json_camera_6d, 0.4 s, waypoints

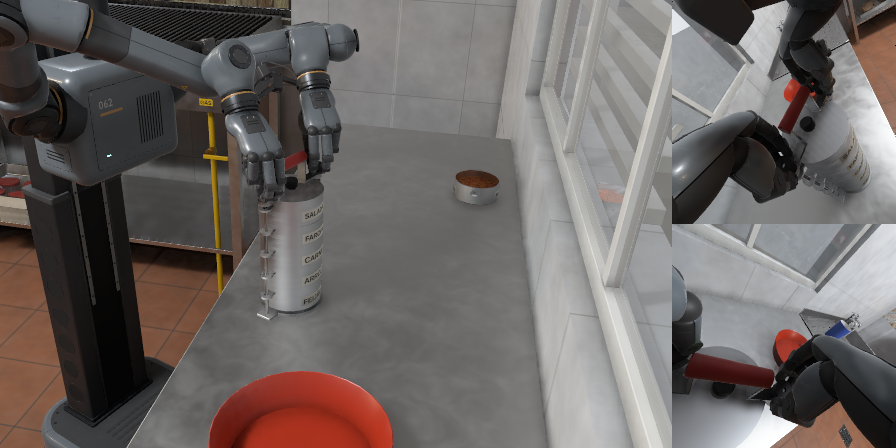R -122 -59 1147, -4 88 47, 50 43 -75, 20, tips 16 27 123, 25 64 125, 6 64 124, -13 41 58. L -42 -116 1258, -3 88 48, -33 -46 82, 19, tips 17 -29 123, 25 -64 124, 6 -65 124, -13 -41 57. Base. Camera 764, 3 -88 -47
{"right": {"position": [-0.122, -0.059, 1.147], "rotation": [0.867, -0.209, 0.453, 0.498, 0.428, -0.755], "gripper": 0.020, "thumb": [0.016, 0.027, 0.123], "index": [0.025, 0.064, 0.125], "middle": [0.006, 0.064, 0.124], "ring": [-0.013, 0.041, 0.058]}, "left": {"position": [-0.042, -0.116, 1.258], "rotation": [-0.943, 0.134, -0.306, -0.333, -0.458, 0.824], "gripper": 0.019, "thumb": [0.017, -0.029, 0.123], "index": [0.025, -0.064, 0.124], "middle": [0.006, -0.065, 0.124], "ring": [-0.013, -0.041, 0.057]}, "base": [0.000, 0.000, 0.000]}

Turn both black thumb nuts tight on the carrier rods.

{"right": {"position": [-0.121, -0.059, 1.147], "rotation": [0.924, -0.151, 0.351, 0.380, 0.452, -0.807], "gripper": 0.006, "thumb": [0.019, 0.039, 0.120], "index": [0.025, 0.058, 0.123], "middle": [0.006, 0.061, 0.123], "ring": [-0.013, 0.043, 0.057]}, "left": {"position": [-0.042, -0.116, 1.257], "rotation": [-0.945, 0.127, -0.301, -0.325, -0.462, 0.825], "gripper": 0.004, "thumb": [0.018, -0.043, 0.119], "index": [0.024, -0.057, 0.122], "middle": [0.006, -0.059, 0.121], "ring": [-0.013, -0.042, 0.057]}, "base": [0.000, 0.000, 0.000]}
